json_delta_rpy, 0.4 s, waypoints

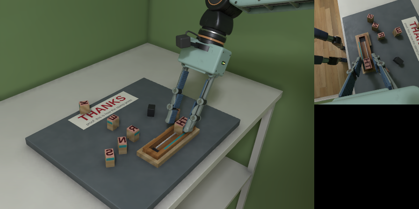R 587 -89 74, -14 42 -89, 95 33 0, 38. Camera 122 300 493, 70 -48 -54, -54 -84 6

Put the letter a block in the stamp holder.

{"arm": {"position": {"x": 10.8, "y": -4.3, "z": 33.8}, "rotation": {"roll": 0.5, "pitch": -11.8, "yaw": 0.8}}}
